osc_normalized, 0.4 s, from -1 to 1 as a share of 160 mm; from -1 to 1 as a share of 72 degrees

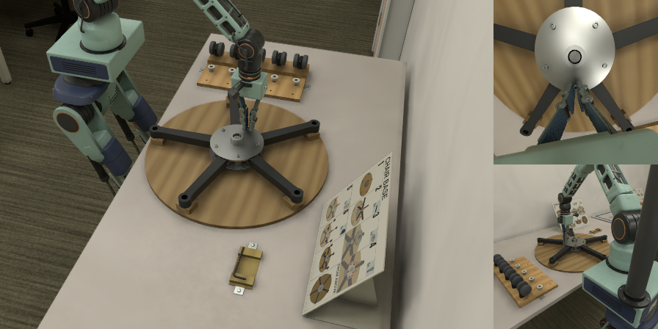R 557 -131 80, 0 0 -100, -100 7 0, 7. Base. Camera 848 -1335 1116, -17 69 -70, 97 25 1

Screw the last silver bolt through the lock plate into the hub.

[-0.003, 0.005, -0.001, -0.003, -0.002, -0.666, 1.00, 0.000, 0.000, 0.000]
